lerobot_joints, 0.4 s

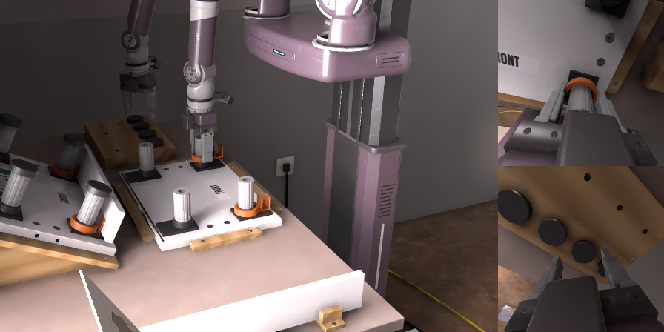R joints 38 44 54 64 -1 18 -84, 357 -426 88, -1 0 -100, 73 -69 -1, 70. L joints -57 73 6 94 1 7 61, 270 -132 57, 0 0 -100, 8 -100 0, 54. Torso joints 880. Base. Camera 772 1274 671, -38 -83 -40, -91 41 1
{"right_j1.pos": 38.3, "right_j2.pos": 44.2, "right_j3.pos": 54.1, "right_j4.pos": 63.7, "right_j5.pos": -0.8, "right_j6.pos": 18.5, "right_j7.pos": -84.2, "right_grip.pos": 74, "left_j1.pos": -56.7, "left_j2.pos": 72.8, "left_j3.pos": 6.4, "left_j4.pos": 93.9, "left_j5.pos": 0.5, "left_j6.pos": 6.8, "left_j7.pos": 60.8, "left_grip.pos": 57, "t1.pos": 880.0, "forward.pos": 0.0, "left.pos": 0.0, "turn_left.pos": 0.0}

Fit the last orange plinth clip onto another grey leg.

{"right_j1.pos": 38.3, "right_j2.pos": 44.5, "right_j3.pos": 53.9, "right_j4.pos": 63.4, "right_j5.pos": -0.8, "right_j6.pos": 18.7, "right_j7.pos": -84.2, "right_grip.pos": 74, "left_j1.pos": -56.6, "left_j2.pos": 76.2, "left_j3.pos": 6.5, "left_j4.pos": 90.8, "left_j5.pos": 0.7, "left_j6.pos": 6.4, "left_j7.pos": 60.6, "left_grip.pos": 46, "t1.pos": 879.8, "forward.pos": -0.1, "left.pos": 0.0, "turn_left.pos": 0.0}
